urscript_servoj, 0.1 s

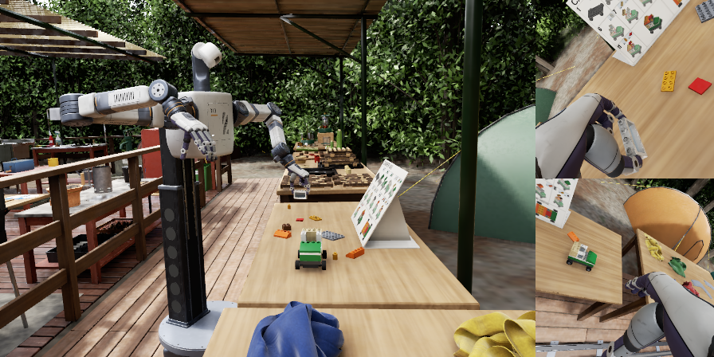R joints 82 115 -71 131 -92 61 -160, 359 -450 356, 0 0 -100, 100 0 0, 96, tips 15 -12 123, 21 106 124, 4 106 125, -13 107 122, -28 104 102. L joints 37 92 -87 135 5 -46 90, 338 356 99, 0 1 -100, -100 -8 0, 40, tips 15 -9 124, 16 -81 125, 6 -45 63, -10 -43 56, -22 -42 51. Torso joints 728. Base. Camera 1135 -1437 468, -47 87 -15, 88 47 -4
servoj([1.4305, 2.0073, -1.2442, 2.2898, -1.6003, 1.0664, -2.7969]) # right
rq_move(0) # right
set_thumb([0.015, -0.012, 0.123]) # right
set_index([0.021, 0.106, 0.124]) # right
set_middle([0.004, 0.106, 0.125]) # right
set_ring([-0.013, 0.107, 0.122]) # right
set_little([-0.028, 0.104, 0.102]) # right
servoj([0.6544, 1.6101, -1.5243, 2.3626, 0.0843, -0.8074, 1.5727]) # left
rq_move(150) # left
set_thumb([0.015, -0.009, 0.124]) # left
set_index([0.016, -0.081, 0.125]) # left
set_middle([0.006, -0.045, 0.063]) # left
set_ring([-0.010, -0.043, 0.056]) # left
set_little([-0.022, -0.042, 0.051]) # left
set_torso([0.728])
set_base([0.000, 0.000, 0.0000])

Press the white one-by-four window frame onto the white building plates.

servoj([0.6727, 1.5893, -1.4587, 2.3133, 0.2791, -0.5836, 1.1549]) # left
rq_move(190) # left
set_thumb([0.016, -0.030, 0.122]) # left
set_index([0.017, -0.061, 0.122]) # left
set_middle([0.006, -0.045, 0.062]) # left
set_ring([-0.010, -0.044, 0.055]) # left
set_little([-0.021, -0.042, 0.051]) # left
set_base([0.000, 0.000, 0.0001])
